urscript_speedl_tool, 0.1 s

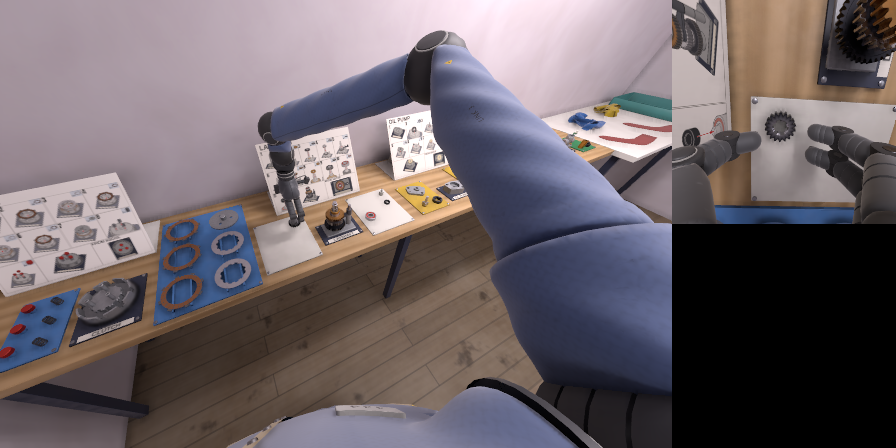R -174 618 667, 0 100 -3, 43 -3 -90, 54, tips 0 -39 163, 15 37 164, -15 37 164. Camera 1478, 0 71 71, 100 0 0

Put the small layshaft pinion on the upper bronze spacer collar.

speedl(in_tool([0.008, -0.022, 0.072, 0.00, 0.00, 0.00]), a=5)
rq_move(165)
set_thumb([0.000, 0.000, 0.000])
set_index([0.000, 0.000, 0.000])
set_middle([0.000, 0.000, 0.000])
